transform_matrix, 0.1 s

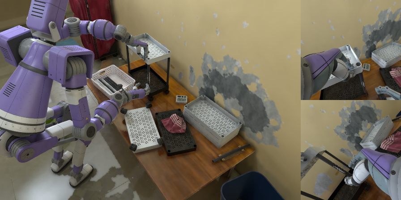R 536 -278 200, 92 36 -17, 35 -93 -8, 36, tips 15 21 124, 21 72 125, 4 73 125, -12 74 122. L 621 -244 346, -11 -33 -94, -90 44 -5, 0, tips 16 -38 124, 22 -49 125, 4 -50 124, -12 -49 121. Base. Camera -369 -972 1164, 59 42 -69, 56 -83 -3
right matrix: 0.183 0.347 0.920 0.536 -0.017 -0.934 0.356 -0.278 0.983 -0.081 -0.165 0.200; gripper: 0.036; thumb: 0.015 0.021 0.124; index: 0.021 0.072 0.125; middle: 0.004 0.073 0.125; ring: -0.012 0.074 0.122
left matrix: -0.432 -0.895 -0.109 0.621 -0.833 0.443 -0.331 -0.244 0.345 -0.052 -0.937 0.346; gripper: 0.000; thumb: 0.016 -0.038 0.124; index: 0.022 -0.049 0.125; middle: 0.004 -0.050 0.124; ring: -0.012 -0.049 0.121
base: 0.000 0.000 0.000

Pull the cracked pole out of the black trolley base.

right matrix: 0.075 0.400 0.914 0.532 0.012 -0.916 0.400 -0.304 0.997 -0.019 -0.073 0.209; gripper: 0.032; thumb: 0.016 0.026 0.124; index: 0.021 0.068 0.125; middle: 0.004 0.071 0.125; ring: -0.012 0.072 0.122
left matrix: -0.431 -0.896 -0.108 0.622 -0.834 0.442 -0.330 -0.244 0.344 -0.052 -0.938 0.346; thumb: 0.021 -0.069 0.108; index: 0.019 -0.030 0.116; middle: 0.004 -0.046 0.122; ring: -0.012 -0.044 0.119
